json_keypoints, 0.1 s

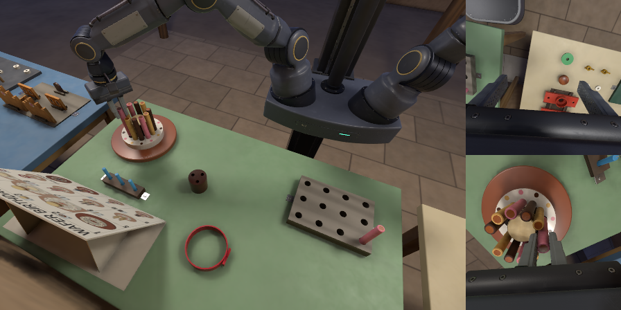R 363 -667 154, 0 0 -100, 84 -54 0, 17. L 330 438 265, 0 0 -100, 0 100 0, 110. Base. Camera 813 -168 659, -61 -16 -78, -28 96 3
{"right": {"points": [363.2, -666.3, 274.0, 347.6, -656.6, 154.0, 378.8, -676.7, 154.0]}, "left": {"points": [330.7, 437.7, 385.1, 330.4, 502.7, 265.1, 330.5, 372.7, 265.1]}, "base": [0.0, 0.0, 0.000]}

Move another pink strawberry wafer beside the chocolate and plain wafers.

{"right": {"points": [362.0, -667.1, 268.0, 347.1, -657.8, 148.0, 376.8, -676.9, 148.0]}, "left": {"points": [330.6, 437.7, 385.1, 330.5, 502.7, 265.1, 330.5, 372.7, 265.2]}, "base": [0.2, 0.0, 0.000]}
